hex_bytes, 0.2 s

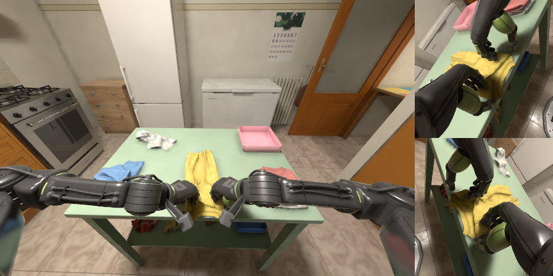R 49 472 259, -1 100 1, -64 -1 77, 35, tips 15 22 124, 21 71 125, 4 72 125, -12 72 122, -28 74 109. L -65 473 249, 0 100 0, -57 0 -82, 35, tips 15 -22 124, 21 -72 125, 4 -72 125, -12 -71 122, -27 -74 110. Base. Camera 1312, 0 58 81, 100 0 0

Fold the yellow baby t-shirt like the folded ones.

8057FC80180580680AA378008008008008008008008008008008008008008008007FB801806800800800A2F800800800800800800800800800800800800800800800800800800
